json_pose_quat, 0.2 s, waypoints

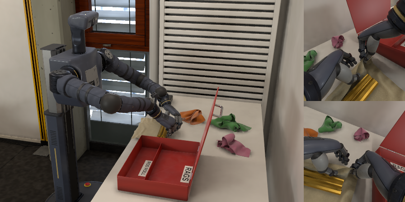R 549 48 864, -2 35 -94, 100 5 -1, 0, tips 15 41 125, 22 50 126, 4 49 126, -12 47 122, -28 49 109. L 540 97 857, 1 -43 -90, -97 23 -12, 31, tips 15 -24 124, 21 -70 125, 4 -70 125, -13 -71 122, -28 -73 109. Base. Camera 1031 -1624 1747, -31 87 -38, 94 33 0
{"right": {"position": [0.549, 0.048, 0.864], "rotation": [0.130, -0.679, -0.713, -0.120], "gripper": 0.000, "thumb": [0.015, 0.041, 0.125], "index": [0.022, 0.050, 0.126], "middle": [0.004, 0.049, 0.126], "ring": [-0.012, 0.047, 0.122], "little": [-0.028, 0.049, 0.109]}, "left": {"position": [0.540, 0.097, 0.857], "rotation": [0.128, 0.595, -0.774, 0.178], "gripper": 0.031, "thumb": [0.015, -0.024, 0.124], "index": [0.021, -0.070, 0.125], "middle": [0.004, -0.070, 0.125], "ring": [-0.013, -0.071, 0.122], "little": [-0.028, -0.073, 0.109]}, "base": [0.000, 0.000, 0.000]}

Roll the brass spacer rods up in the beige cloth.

{"right": {"thumb": [0.016, 0.055, 0.120], "index": [0.021, 0.043, 0.123], "middle": [0.005, 0.045, 0.124]}, "left": {"position": [0.544, 0.097, 0.846], "rotation": [0.127, 0.595, -0.774, 0.178], "gripper": 0.033, "thumb": [0.015, -0.023, 0.124]}}
